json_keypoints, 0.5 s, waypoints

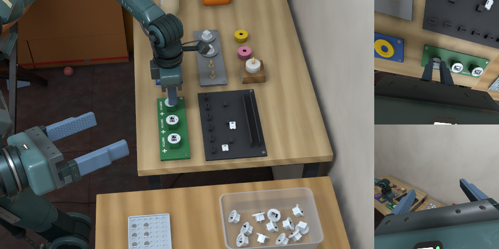R 401 -185 1280, 81 58 -7, 56 -74 37, 110. L 429 310 853, 2 1 -100, 17 -99 0, 17. Base. Camera 592 -748 1946, -8 66 -75, 100 9 -3
{"right": {"points": [304.3, -255.1, 1288.8, 364.6, -137.1, 1256.1, 438.0, -232.9, 1304.6]}, "left": {"points": [426.9, 309.4, 972.7, 432.7, 291.9, 852.7, 426.2, 328.8, 852.8]}, "base": [0.0, 0.0, 0.000]}

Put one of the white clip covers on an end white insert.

{"left": {"points": [426.6, 310.4, 966.8, 431.9, 295.4, 846.7, 426.4, 327.3, 846.9]}, "base": [-0.2, 0.2, 0.000]}
